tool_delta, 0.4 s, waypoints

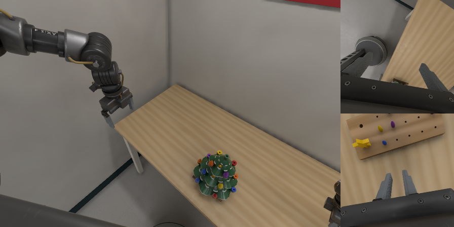R 632 705 74, 23 94 -25, -72 0 -69, 25. L -206 475 421, 0 100 0, 52 0 85, 110. Base. Camera 813, 0 74 67, 100 0 0

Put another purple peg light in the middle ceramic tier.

R600509566500500500500 L500500500 B500500500
